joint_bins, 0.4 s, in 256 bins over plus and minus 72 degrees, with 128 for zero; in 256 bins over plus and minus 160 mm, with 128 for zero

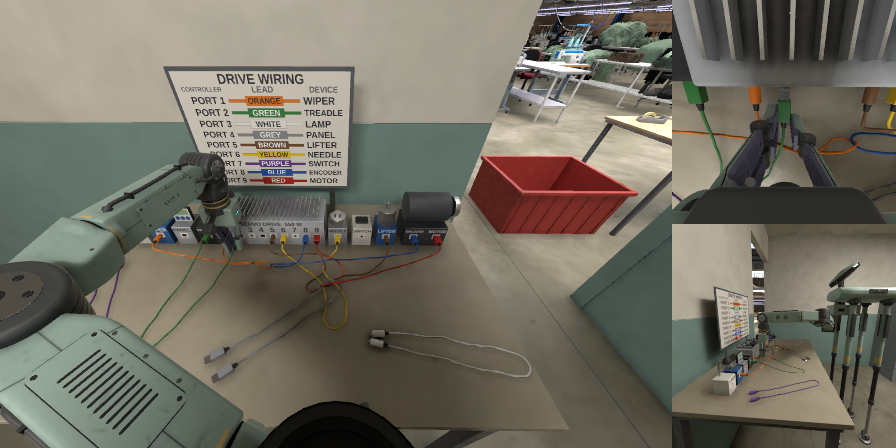R joints -73 105 95 83 -105 -85 -9, 733 297 55, 4 0 -100, -1 -100 -1, 15. Torso joints 603. Base. Head 0 40. Camera 241 0 542, 77 0 -64, 0 -100 0

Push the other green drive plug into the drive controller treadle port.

130 128 128 125 128 127 127 0 128 128 128 128 128 128
